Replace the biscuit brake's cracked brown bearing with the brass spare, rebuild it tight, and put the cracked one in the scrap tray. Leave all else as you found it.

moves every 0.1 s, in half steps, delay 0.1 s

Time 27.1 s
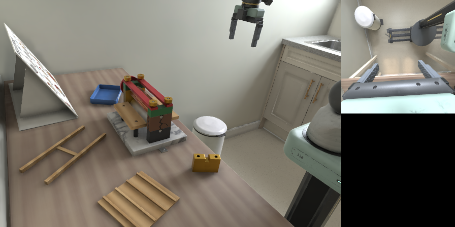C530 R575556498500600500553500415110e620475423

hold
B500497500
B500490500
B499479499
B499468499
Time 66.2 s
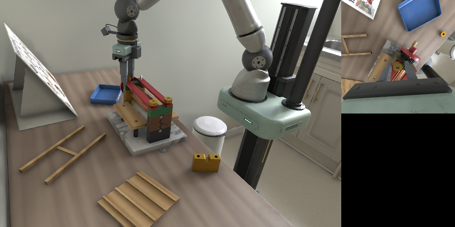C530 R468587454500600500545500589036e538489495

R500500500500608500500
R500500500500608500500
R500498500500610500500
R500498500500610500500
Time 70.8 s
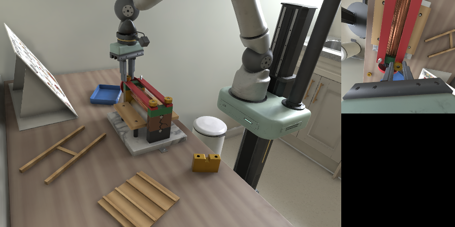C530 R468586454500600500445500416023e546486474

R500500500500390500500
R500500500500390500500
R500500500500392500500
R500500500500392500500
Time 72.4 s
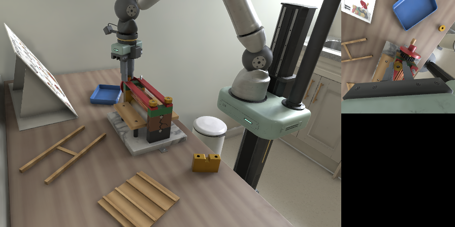C530 R468586454500600500539500592023e539489494

R500500500500484500500
hold
hold
R500500500500508500500
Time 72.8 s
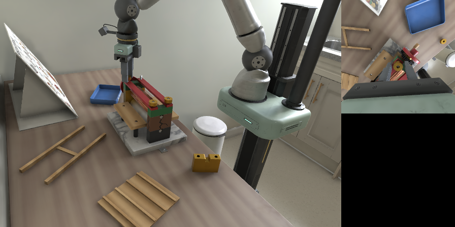C530 R468586454500600500522500598036e538489495

R500500500500546500500
R500500500500588500500
R500500500500606500500
R500500500500608500500
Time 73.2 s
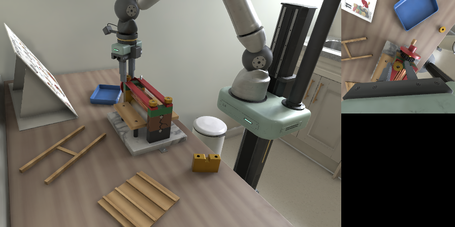C530 R468586454500600500554500584036e539488493

R500500500500610500500
R500500500500610500500
R500500500500608500500
R500500500500608500500
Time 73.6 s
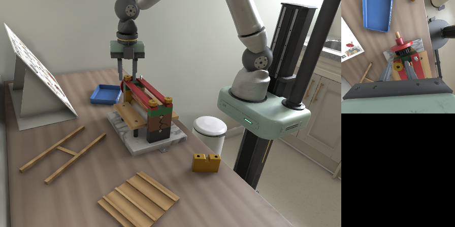C530 R468586454500600500599500516036e542487487

R500500500500610500500
R500500500500610500500e504498485
R500500500500608500500
R500500502500608500500
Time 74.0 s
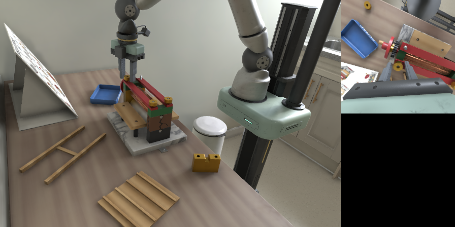C530 R468586453500600500578500438036e543486483

R500500498500610500500
R500500500500608500500
R500500500500608500500
R500500500500610500500
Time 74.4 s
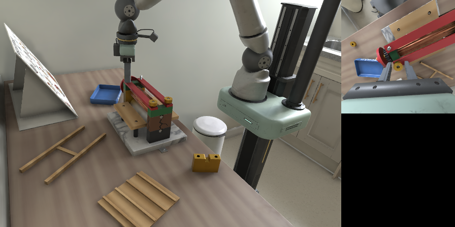C530 R468586454500600500507500400036e545486478

R500500500500610500500
R500500500498608500500
R500500500498608500500
R500500500500608500500
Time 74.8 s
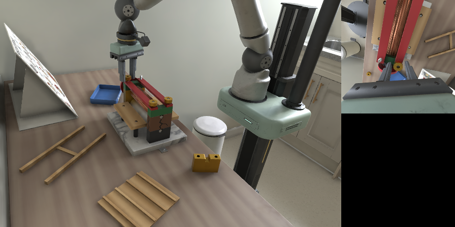C530 R468586454500600500430500428036e546486474

R500500500500610500500
R500500500500610500500
R500500500500608500500
R500500500500608500500
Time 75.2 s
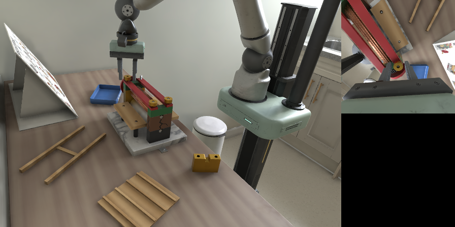C530 R468586454500600500400500504036e547487469

R500500500500610500500
R500500500500604500500
R500500500500572500500
R500500500500538500500
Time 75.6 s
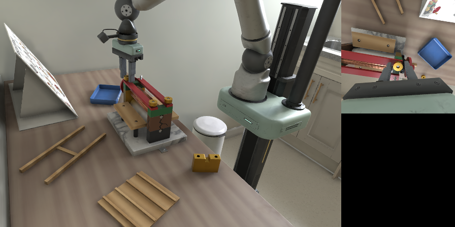C530 R468586454500600500434500575036e549488463

R500500500500516500500
hold
hold
R500502500500498500464
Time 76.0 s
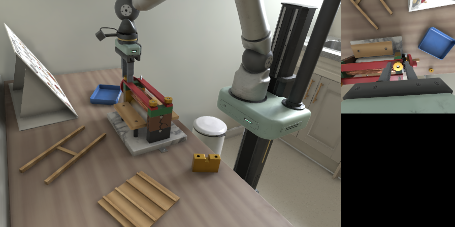C530 R468586454500600500449500586036e549488462

hold
R500500500
hold
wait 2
R500500500500454500500
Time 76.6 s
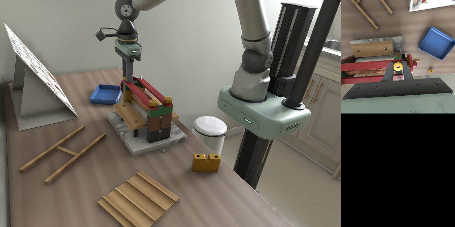C530 R468586454500600500448500586023e549488462

R500500500500408500500
R500500500500392500500
R500500500500390500500
R500500500500390500500
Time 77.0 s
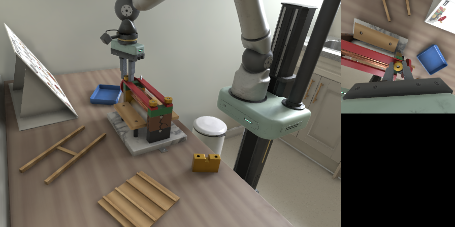C530 R468586454500600500411500546023e548487466

R500500500500390500500e492496529
R500500500500392500500
R500500500500392500500
R500500500500390500500
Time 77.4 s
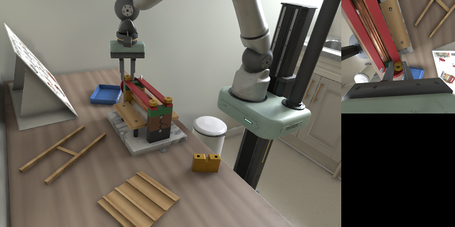C530 R468586454500600500406500465023e546486471

R500500500500390500500
R500500500500392500500
R500500500500392500500
R500500500500390500500
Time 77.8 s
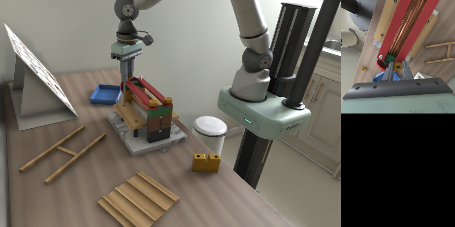C530 R468586454500600500463500407023e545486476

R500500500500390500500
R500500500500390500500
R500500500500390500500
R500500500500392500500
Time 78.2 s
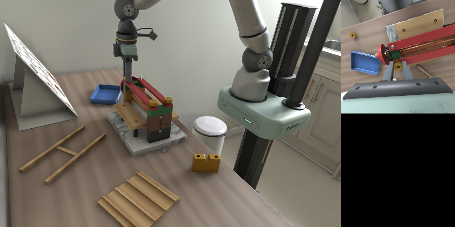C530 R468586454500600500545500410023e544486480

R500500500500392500500
R500500500500390500500
R500500500500390500500
R500500502500392500500
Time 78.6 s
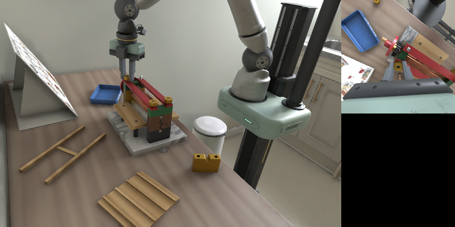C530 R468586453500600500596500473023e542487485

R500500502500392500500
R500500500500390500500e490506532
R500500500500390500500
R500500500500390500500
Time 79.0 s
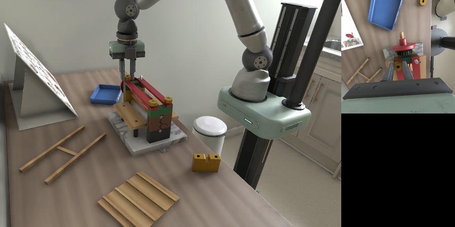C530 R468586453500600500585500553023e540488490

R500500500500398500500
R500500500500428500500
R500500500500462500513
R500500500500484500500
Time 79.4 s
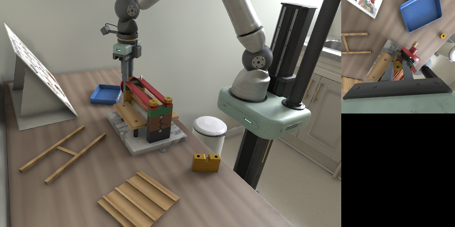C530 R468586454500600500529500596023e538489495

hold
hold
R500500500500508500500
R500500500500544500500
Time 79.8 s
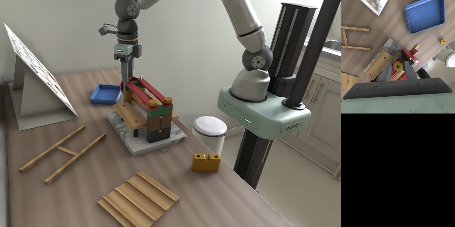C530 R468586454500600500522500598036e538489496

R500500500500582500500
R500500500500598500500
R500500500500600500500
R500500500500600500500
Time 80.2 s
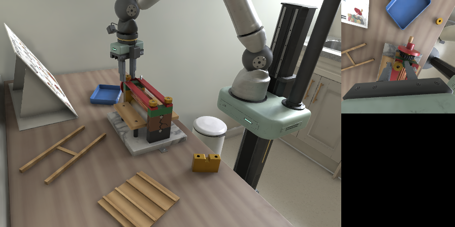C530 R468586454500600500567500574036e540488492

R500500500500600500500
R500498500500600500500
R500500500500600500500
R500500500500600500500
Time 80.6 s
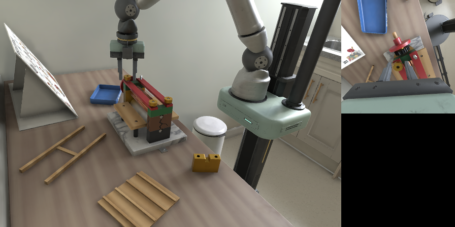C530 R468586454500600500600500506036e542487487

R500500500500602500500
R500500500500602500500
R500500500500600500500
R500500500500600500500
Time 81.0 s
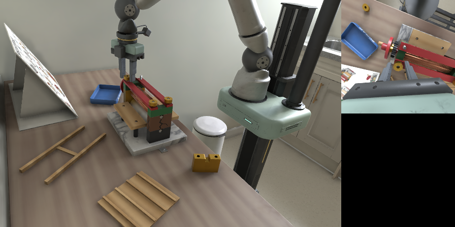C530 R468586454500600500576500435036e543486482

R500500500500600500500
R500500500500600500500
R500500500500600500500
R500500500500602500500
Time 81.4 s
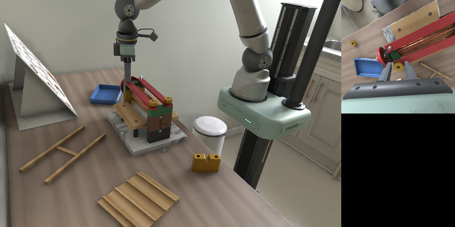C530 R468586454500600500509500400036e545486478

R500500500500602500500
R500500500500600500500
R500500500500594500500
R500500500500568500500
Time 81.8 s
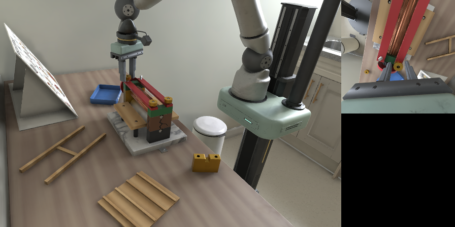C530 R468586454500600500437500422036e546486474

R500500500500536500500
R500500500500514500500
hold
hold
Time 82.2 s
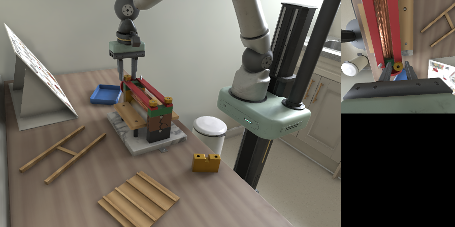C530 R468586454500600500414500448036e546486472

R500500500500500500464
hold
hold
hold
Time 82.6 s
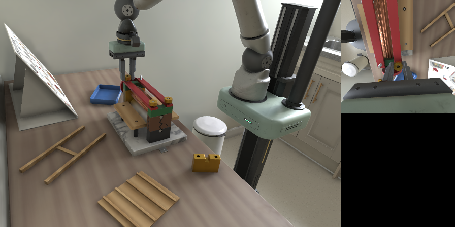C530 R468586454500600500414500448023e546486472

R500500500500492500500
R500500500500456500500
R500500500500416500500e495498525
R500498500500398500500
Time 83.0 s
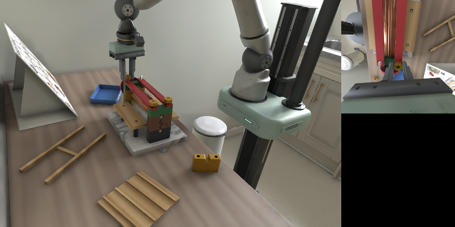C530 R468586454500600500429500430023e546486472

R500498500500396500500
R500498500500394500500
R500498500500394500500
R500496500500396500500
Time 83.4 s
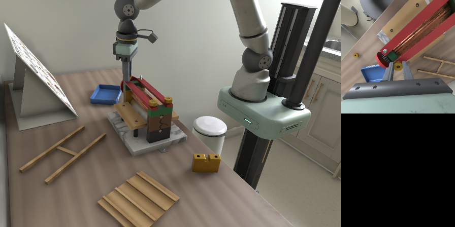C530 R468586454500600500501500400023e545486478

R500496500500396500500
R500496500500394500500
R500496500500394500500
R500496500500394500500
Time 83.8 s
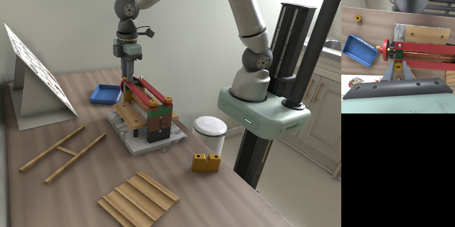C530 R468586453500600500573500431023e544486482

R500494500500394500500
R500494500500396500500
R500494502500396500500
R500494502500394500500
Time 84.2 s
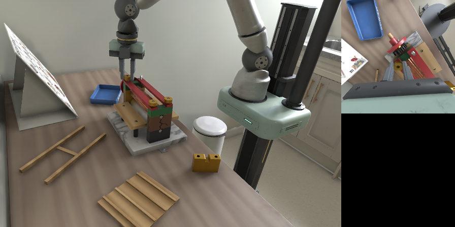C530 R468586453500600500600500504023e542487486

R500494500500402500500
R500498500500440500500
R500500500500480500500
hold
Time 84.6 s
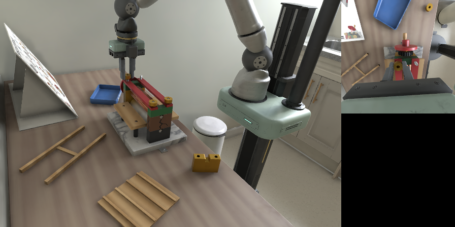C530 R468585454500600500582500558023e541487490

R500502500500500500500
R500498500
R500486500
R500472502
R501454506500506500500
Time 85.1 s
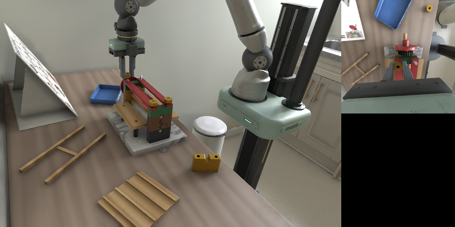C530 R468583454500600500582500558023e541487490

R500446514500516500500
R501460538500540500500
R500486561500562500500
R497508573500576500500
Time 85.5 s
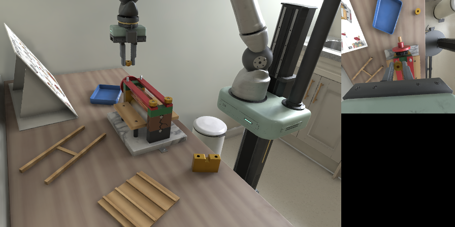C530 R468574460500600500592500539023e546484491

R498524579500582498500
R498534581500584498500
R497540583500584500500
R498546581502584500500
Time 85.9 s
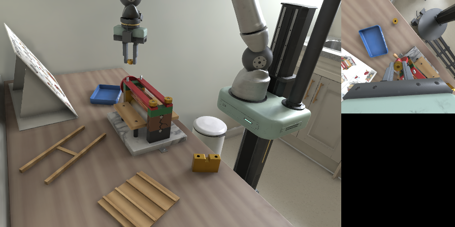C530 R467580477500600499597500477023e548483493

R498550581502584500500
R498554579500584500500e480512519
R498558581500584500500
R498564581500584500500
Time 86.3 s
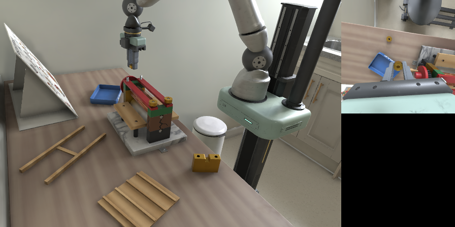C530 R467591495500600500564500423023e545485496

R498568577500580500500
R498570575502576500500
R499572569502574502500
R497576559500564502500
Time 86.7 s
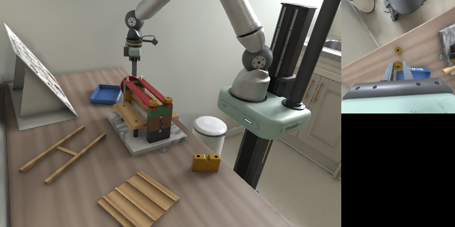C530 R466607512500600500508500400023e537490499

R498574549500550500500
R500564532500532500500
R500548516500516500500
R501530506500506500500
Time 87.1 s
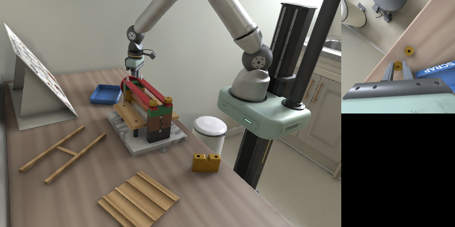C530 R466622521500600500475500403023e528498502

R498518500
R500508500
hold
hold
R500502500500500500515
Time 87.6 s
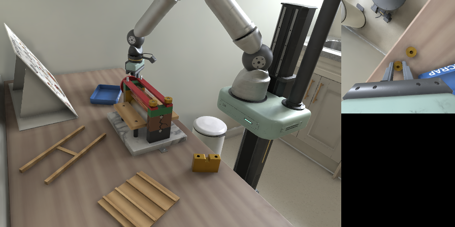C530 R466625522500600500473500404023e525500503

hold
hold
hold
R500492500
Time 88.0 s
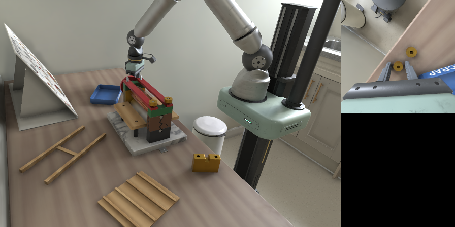C530 R466625522500600500473500404038e525501503

R500478500
R502454498
R501428494500502500500
R504412483500506500500
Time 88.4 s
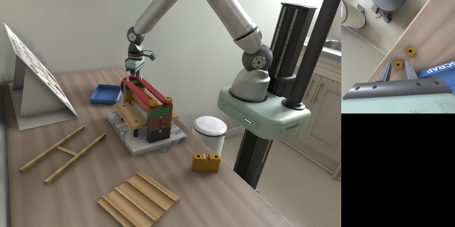C530 R466620521500600500473500404038e528498502

R508406471500510500500
R512410454500514500500
R514418440500518500500
R517430429500520500500
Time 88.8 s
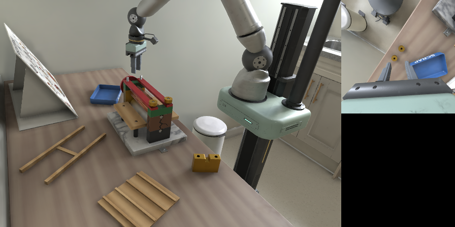C530 R468600515500600500466500406038e539489497

R520438419500522500500
R521448413500526498500
R523456408500528498500
R524462406500528500500
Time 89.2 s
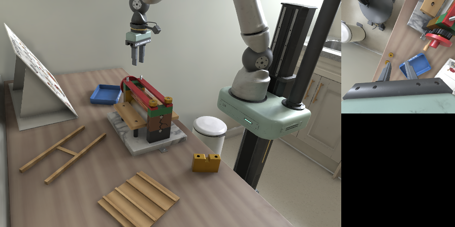C530 R472586498500600500450500413038e550482489

R524468404500528500500
R524474402498530498500
R523478400498530500500
R525482400500530500500
